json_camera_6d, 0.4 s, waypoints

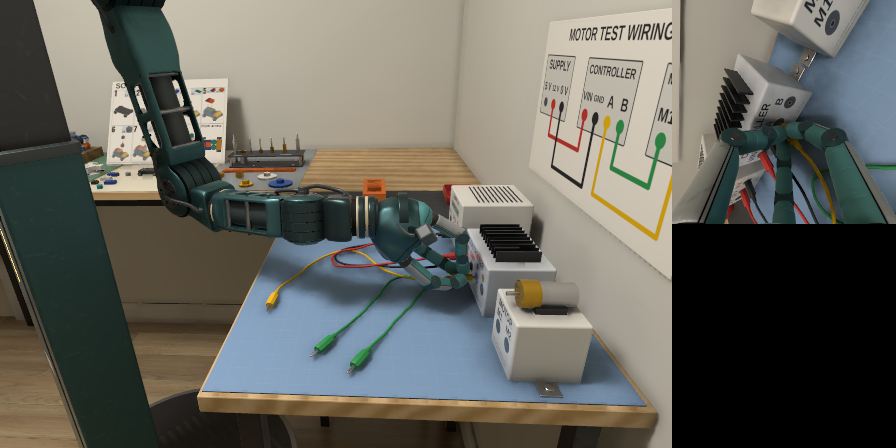R 183 70 634, 80 54 25, -60 68 43, 4, tips 0 -5 148, 10 6 151, -12 7 151. Base. Camera 364, -3 -92 -39
{"arm": {"position": [0.183, 0.070, 0.634], "rotation": [-0.063, 0.497, -0.866, -0.597, 0.676, 0.431], "gripper": 0.004, "thumb": [0.000, -0.005, 0.148], "index": [0.010, 0.006, 0.151], "middle": [-0.012, 0.007, 0.151]}, "base": [0.000, 0.000, 0.000]}

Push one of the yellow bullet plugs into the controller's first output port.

{"arm": {"position": [0.175, 0.073, 0.637], "rotation": [-0.061, 0.497, -0.866, -0.587, 0.684, 0.434], "gripper": 0.024, "thumb": [0.000, -0.019, 0.153], "index": [0.019, 0.010, 0.153], "middle": [-0.018, 0.010, 0.153]}, "base": [0.000, 0.000, 0.000]}
